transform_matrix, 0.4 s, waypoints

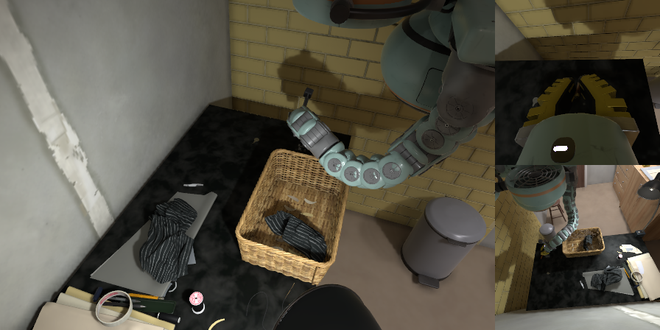R -38 -362 133, -80 -14 -58, -17 99 -1, 5. Camera 892 -209 818, -67 -25 -70, -35 94 0
matrix: -0.571 -0.172 -0.803 -0.038 -0.095 0.985 -0.143 -0.362 0.816 -0.006 -0.579 0.133; gripper: 0.005

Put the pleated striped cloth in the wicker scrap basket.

matrix: -0.860 -0.171 -0.480 0.022 -0.147 0.985 -0.087 -0.351 0.488 -0.004 -0.873 0.081; gripper: 0.000
